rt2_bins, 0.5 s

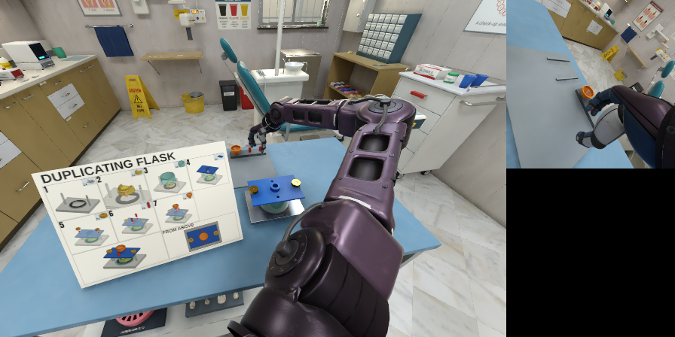R 395 -571 129, -1 1 -100, 96 -29 -1, 37, tips 12 15 104, 20 63 105, 5 64 106, -9 34 55, -18 33 50. Base. Head -57 41. Camera 95 -74 530, 41 -63 -66, -84 -54 0

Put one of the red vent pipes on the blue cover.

0 148 85 127 128 128 57 139 128 128 128 128 128 128 128 128 128 128 128 128 128 128 128 128 128 128 128 128
